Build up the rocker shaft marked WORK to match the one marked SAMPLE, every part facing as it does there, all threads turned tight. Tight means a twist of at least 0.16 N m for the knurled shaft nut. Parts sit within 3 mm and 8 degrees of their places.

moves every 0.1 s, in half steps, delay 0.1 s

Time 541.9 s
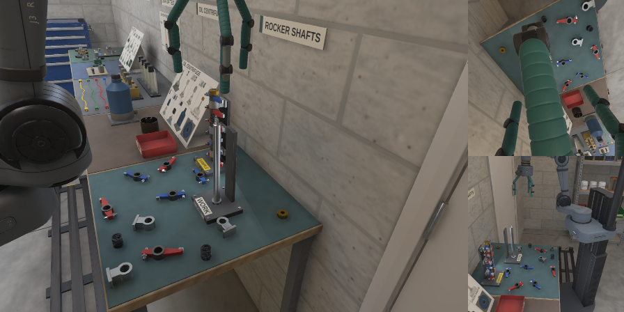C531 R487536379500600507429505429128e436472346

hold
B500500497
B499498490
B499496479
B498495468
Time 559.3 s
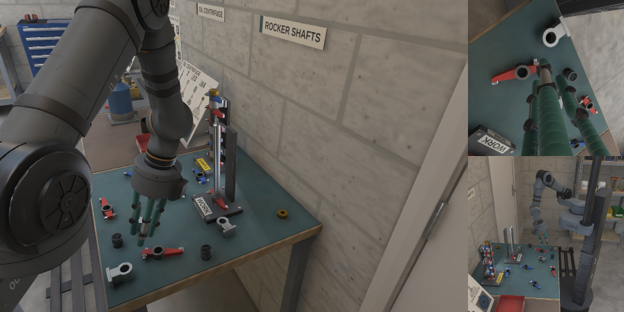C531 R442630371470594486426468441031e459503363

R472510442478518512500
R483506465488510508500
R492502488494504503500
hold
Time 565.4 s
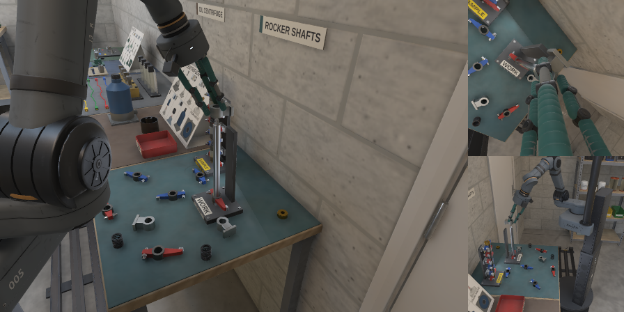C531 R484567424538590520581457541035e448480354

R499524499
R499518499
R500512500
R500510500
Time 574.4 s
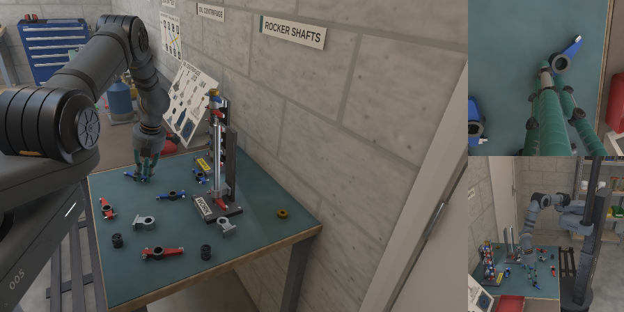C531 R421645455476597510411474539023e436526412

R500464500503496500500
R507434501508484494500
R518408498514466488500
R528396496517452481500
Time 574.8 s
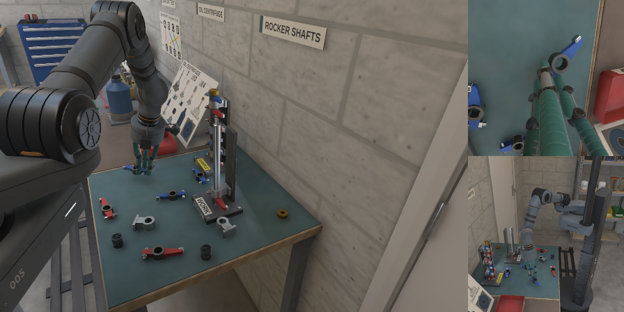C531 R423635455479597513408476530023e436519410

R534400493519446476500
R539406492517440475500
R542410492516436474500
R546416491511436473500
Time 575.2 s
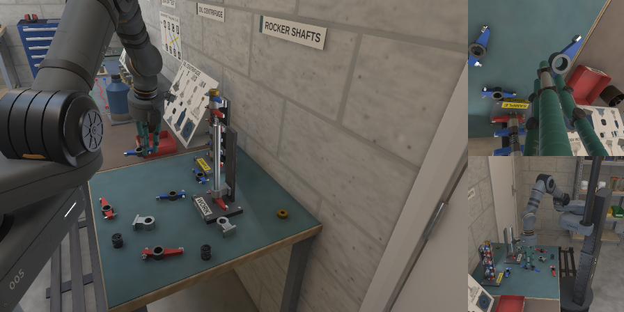C531 R430614453489598519401492486023e436502399

R546420488507436471500
R547420486503434473500
R546424485497434473500
R549426485492432476500
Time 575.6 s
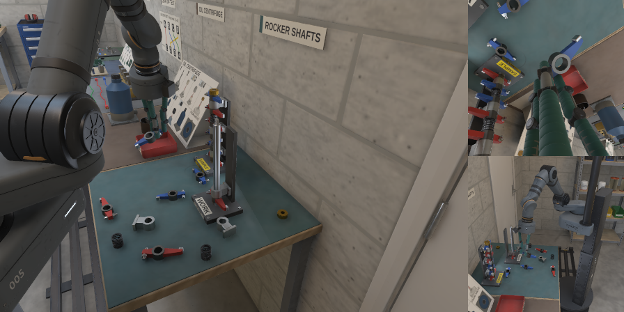C531 R440596450499598521420512441023e437491388

R551428482488432478500
R554430479483432480500
R555434477479434484500
R560434476474434487500
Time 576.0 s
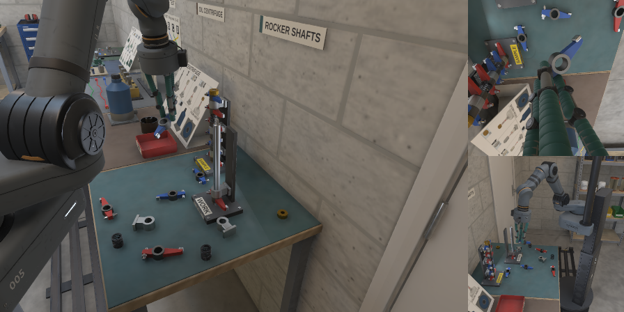C531 R451581446506599512461514409023e439486383

R565438473471434490500
R569444471470438494500
R575450468469440499500
R579462466469444502500
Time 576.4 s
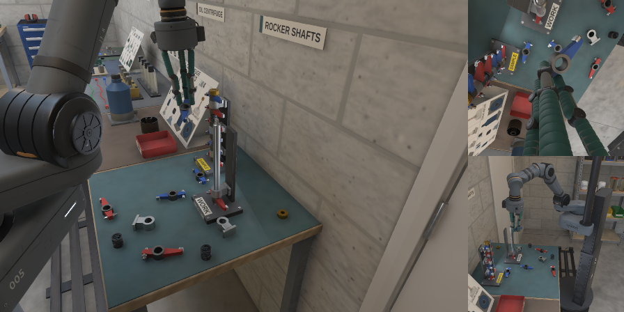C531 R465568440510599495508494400023e443488386

R582476469470450503500
R572488474476462503500
R557500479482474502500
R535504488489484501500
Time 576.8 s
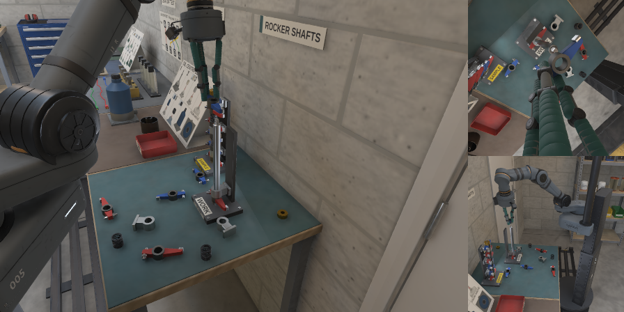C531 R482563434511597480540477411023e450496394

R515502495
hold
hold
hold
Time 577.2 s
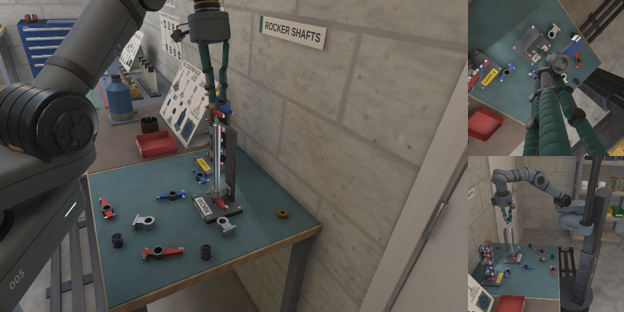C531 R485564433512597477544474414023e452499396

R493514496500498500500
R485530492
R485530492
R491520495
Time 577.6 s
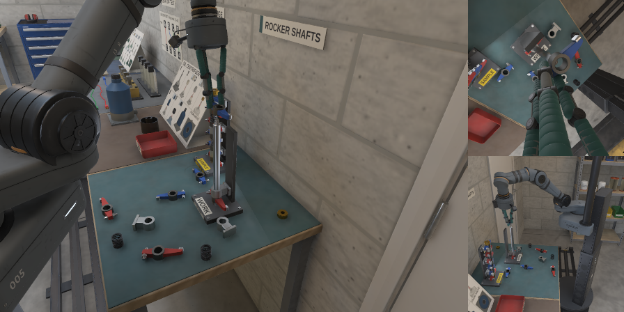C531 R483568432512597477545474415023e451498394

R496518499
R497522500
R499524499
R500524500
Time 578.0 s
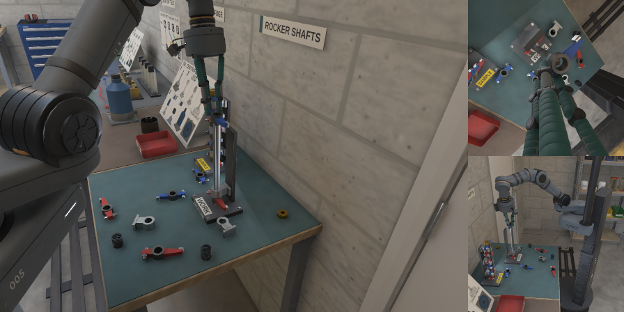C531 R482573431512597477545474415023e451497394

R500526500
R501532499
R501548499
R501562499
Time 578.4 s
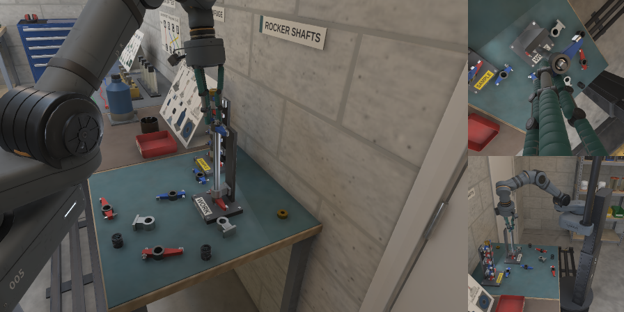C531 R482580432512597478545475414023e452498394

R501580499
R501596499
R501608499
R501614499
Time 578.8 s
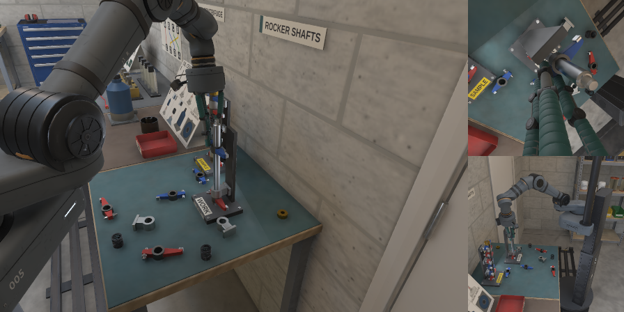C531 R482598432512597477545475415023e454504396

R501608499
R500598497
R500576497
R501556499
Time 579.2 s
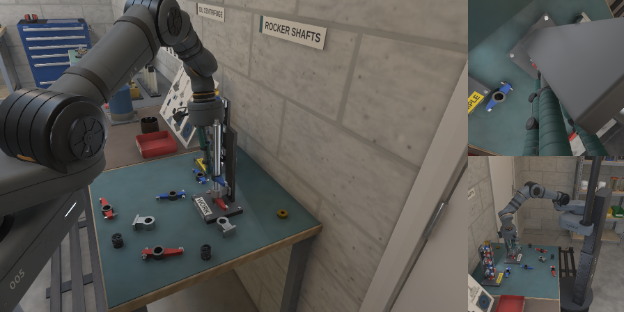C531 R482621432512597478545475415023e456515401

R501534499
R501518499
R501508499
hold
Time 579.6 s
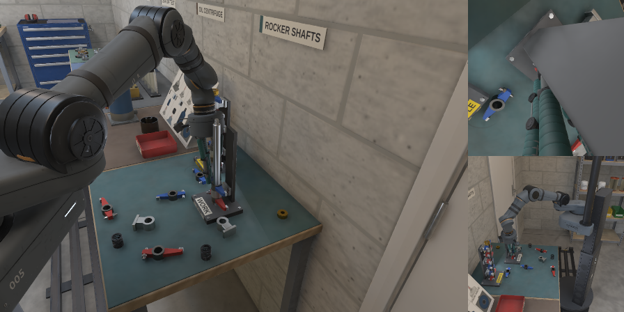C531 R482628432512597478545475415023e457521403

hold
R501502499500500500510
R501502499500500500508
hold
hold
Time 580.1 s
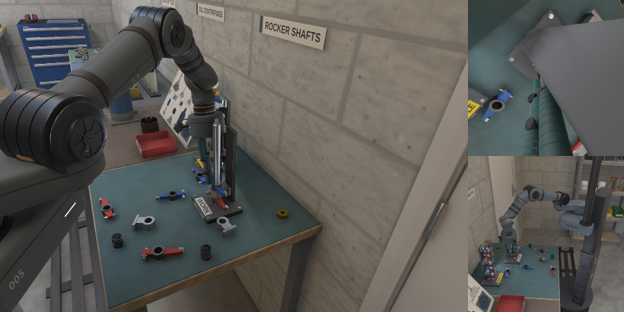C531 R482628431512597478545475414029e457521403

R496486504
R493464507
R479444508506494500500
R456430501516486501500
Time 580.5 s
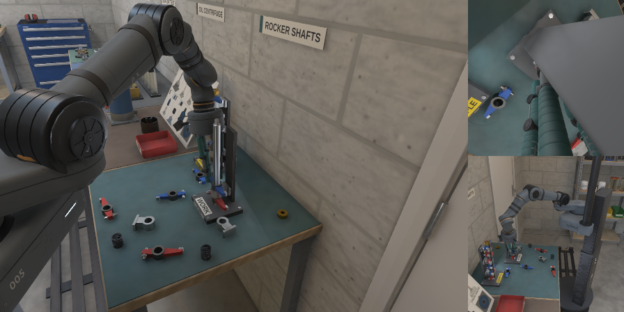C531 R482624432512597478545475414031e456519403

R437440483521482500500
R429468460523480502500
R426500441521476500500e469440421
R427520432520474496500e465460422
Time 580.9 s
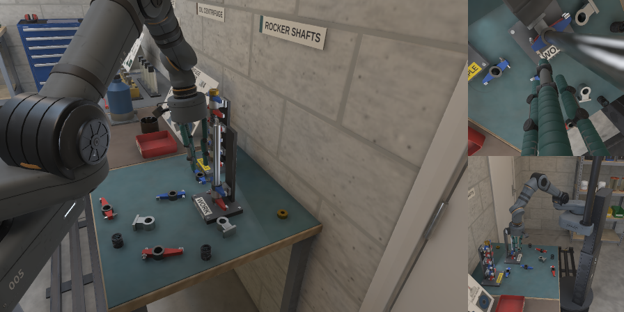C531 R469613429514599494556487418031e450501391

R426528430515474495500e459478444
R424528432508474494500
R424530434498474490500
R421536429488474486500
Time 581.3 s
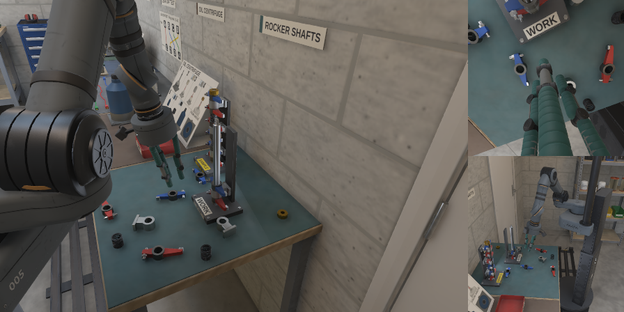C531 R453618414519598510571493430031e440495377

R418538423478474486500
R415536424471476484500
R416536426467478486500
R418534429467482486500
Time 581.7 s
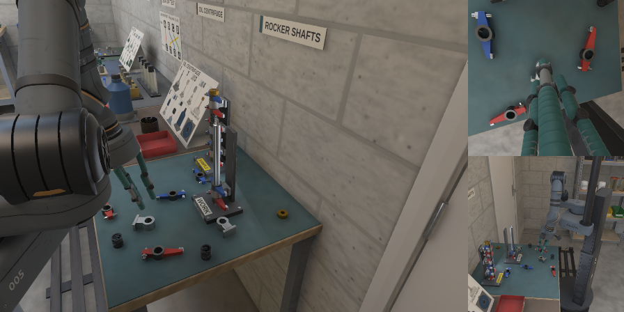C531 R436625398529596501582476447031e422500377

R433528440471488490500
R451520456480492495500
R470512476489496498500
R487506491
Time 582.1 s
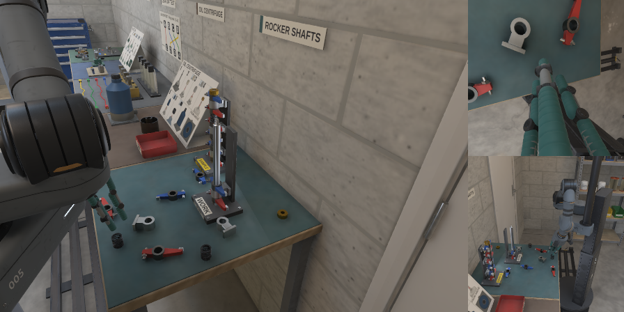C531 R421631386537592486584460463031e403506383

R496502499
hold
R500500500499500501500
hold
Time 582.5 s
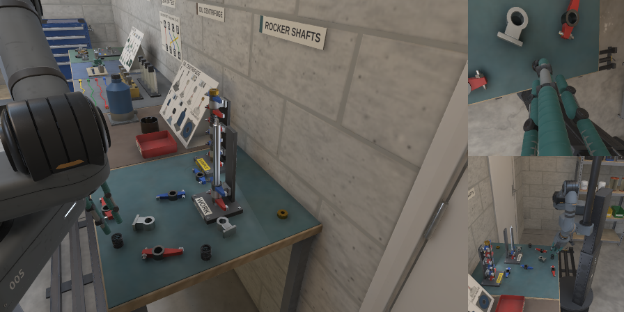C531 R420632384538591484584459464031e400507384

hold
R499508501500500500512
R499518501
R499524501
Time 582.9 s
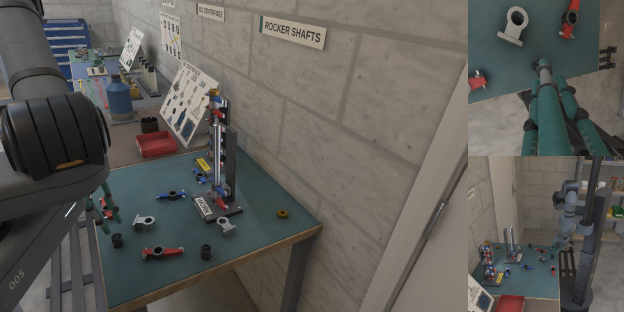C531 R420633384537591484584459464031e400508384

R499528501
R500532500
R501534499
R500526500
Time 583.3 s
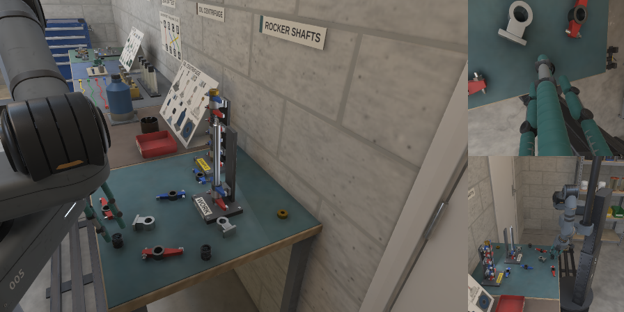C531 R419639384538591484584459464043e399514387

R499516501
R500508500
hold
hold
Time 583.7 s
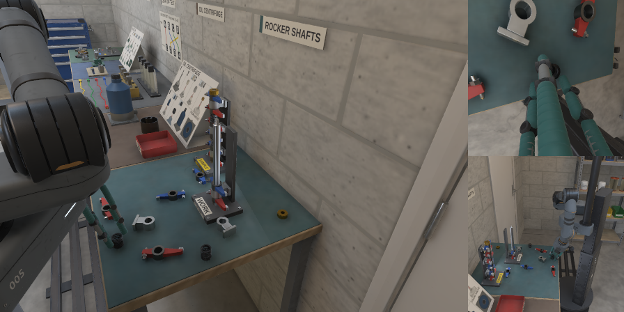C531 R420643384538591484584459464043e398518388

R500500500500500500485
hold
hold
hold
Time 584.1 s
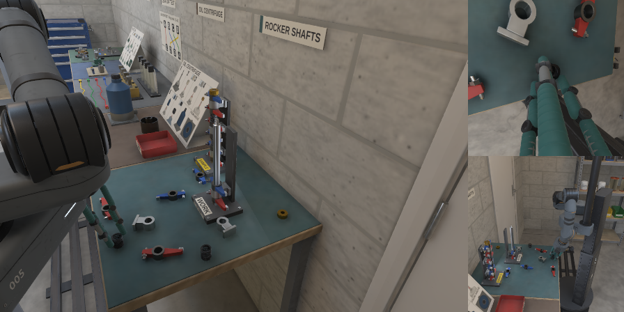C531 R420643384538591484584459464035e398518387

hold
hold
hold
R500500500500500500506
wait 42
R500496500
R500476500
R503450503501498501500
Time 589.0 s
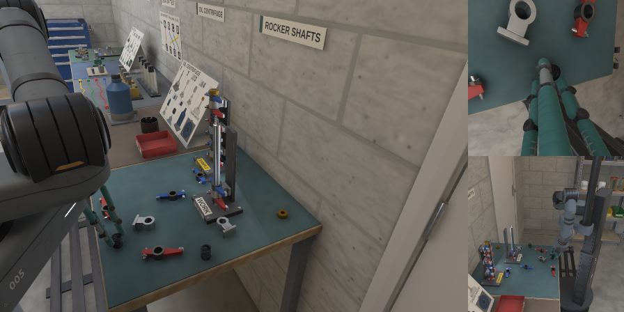C531 R420643384537591484584459464032e398517387

R516422509507488507500
R530404514512480511500
R548398519516474512500
R558398528518468510500
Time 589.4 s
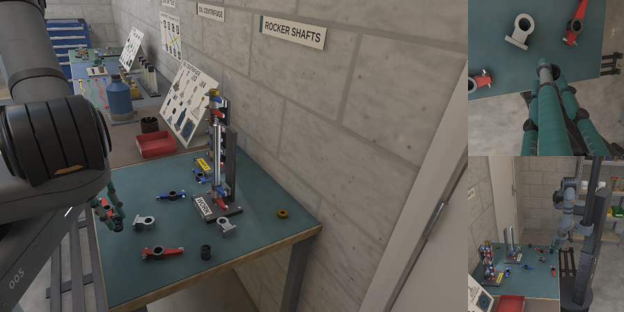C531 R423627387533594492589466469032e407501378

R561400534517464508500
R563402538517464505500
R566406541514464499500e576444410
R569406543510464495500e565460416
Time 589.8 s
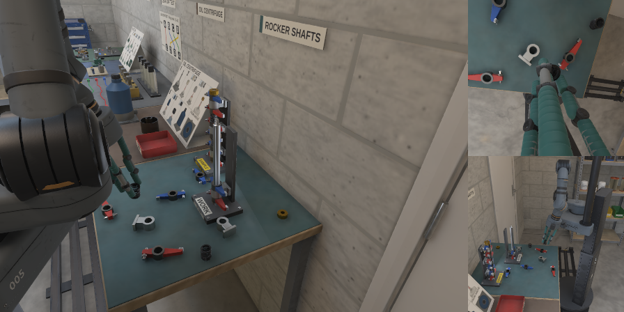C531 R435605393525596513596476489032e427482359

R567408545504464490500
R566412546499466486500
R569416549493470483500
R573418550489472482500
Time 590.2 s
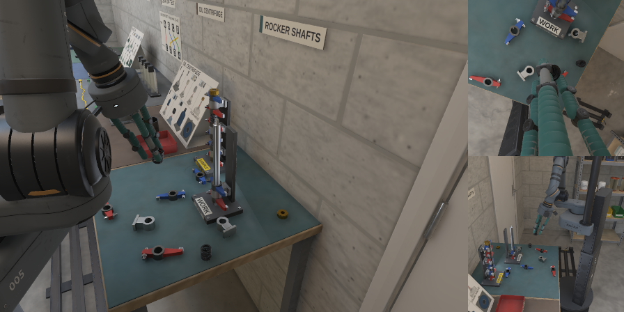C531 R450586402525594523595471514032e439475344

R581422554488474481500
R584430557488476481500
R588446558489482482500
R588462555492486488500
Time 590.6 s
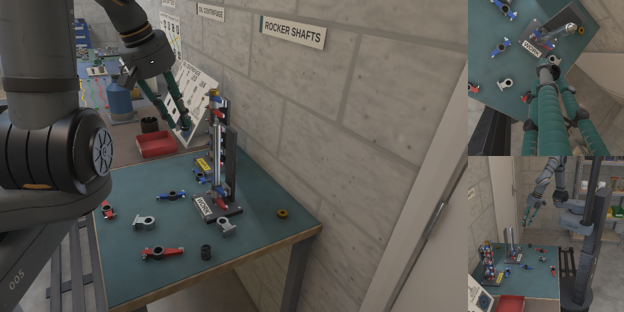C531 R466569413532593520586463535032e442474345

R573482544497492492500
R552496528
R526502513
R507500504
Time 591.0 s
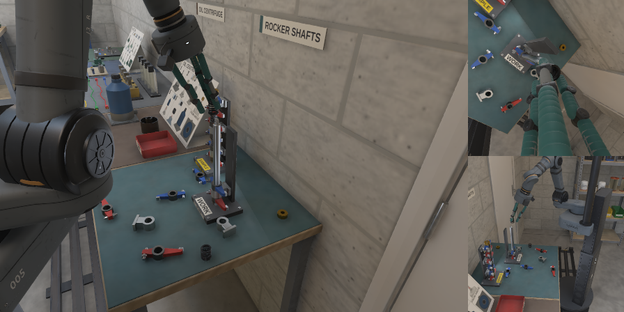C531 R482564422536592518581460542032e446477353

hold
hold
hold
hold
R500516503
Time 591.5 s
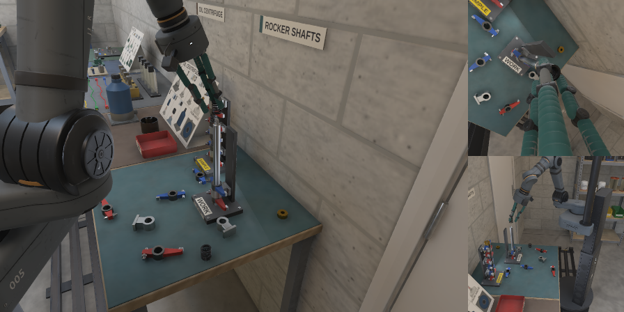C531 R483564423536591519581459542032e446477354

R502530504499500501500
R502532504
R500526500
R499522499
